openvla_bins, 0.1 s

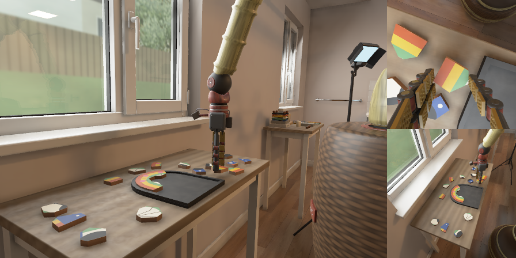R 83 119 911, -2 99 13, -20 13 -97, 55. Camera 289, 2 -99 -13

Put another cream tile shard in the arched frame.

122 126 120 129 94 124 96
